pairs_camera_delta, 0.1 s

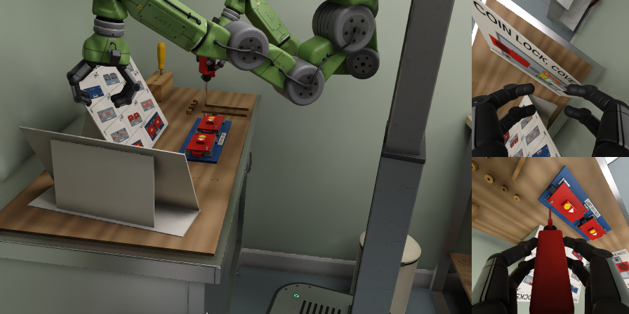R -91 -308 1644, -45 89 9, 60 37 -71, 35, tips 18 -25 146, 18 26 146, -18 26 146, -18 -25 146. L -285 -111 1074, -19 91 36, -90 -2 -43, 45, tips 18 31 131, 18 -30 131, -18 -30 131, -18 29 130. Base. Camera 621, 6 -91 -41

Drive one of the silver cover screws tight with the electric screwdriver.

R: position x=+2 y=+18 z=+4 rotation rx=-0.5 ry=-1.2 rz=-1.0 grip=-15 thumb thumb_x=+0 thumb_y=+36 thumb_z=-18 index index_x=+0 index_y=-48 index_z=-29 middle middle_x=+0 middle_y=-47 middle_z=-28 ring ring_x=+0 ring_y=+47 ring_z=-27 | L: position x=-1 y=+0 z=+1 grip=-1 thumb thumb_x=+0 thumb_y=-1 thumb_z=+0 index index_x=+0 index_y=+0 index_z=+0 middle middle_x=+0 middle_y=+1 middle_z=-1 ring ring_x=+0 ring_y=+0 ring_z=+0 | base forward=+0 left=+0 turn_left=+0.0
